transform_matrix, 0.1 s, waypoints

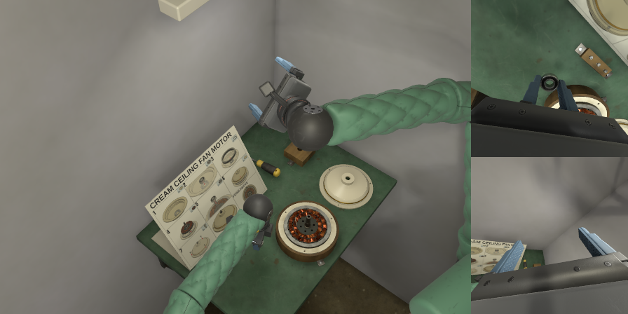R 660 41 1616, 89 -35 -31, -2 -69 72, 110. L 640 97 959, 0 1 -100, 50 -86 0, 34. Camera 117 604 2392, 46 -39 -80, -68 -73 -4
right matrix: 0.464 -0.019 0.886 0.660 0.632 -0.693 -0.346 0.041 0.621 0.721 -0.309 1.616; gripper: 0.110
left matrix: 0.863 0.505 0.004 0.640 0.505 -0.863 0.005 0.097 0.006 -0.002 -1.000 0.959; gripper: 0.034

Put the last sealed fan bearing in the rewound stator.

right matrix: 0.463 -0.020 0.886 0.660 0.632 -0.693 -0.346 0.040 0.621 0.720 -0.309 1.617
left matrix: 0.863 0.505 0.003 0.624 0.505 -0.863 0.002 0.050 0.003 0.000 -1.000 0.979; gripper: 0.023
